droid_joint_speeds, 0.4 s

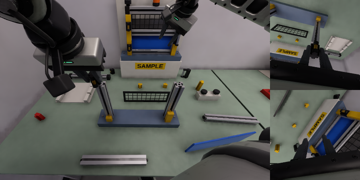R joints 111 66 -90 101 -94 85 -85, 508 -341 314, 47 -1 -88, 77 49 41, 41. L joints 116 22 -89 116 -86 81 -107, 377 -9 294, 37 -16 -91, 40 92 0, 25. Torso joints 403. Base. Head -22 45. Camera 115 -31 479, 65 -27 -71, -38 -92 0

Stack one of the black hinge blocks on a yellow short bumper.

[0.00, 0.00, 0.00, 0.00, 0.00, 0.00, 0.00, 0.63, -0.03, -0.02, -0.04, 0.03, -0.06, -0.02, 0.05, 0.86, 0.000, 0.000, 0.000, 0.000, 0.00, 0.00]
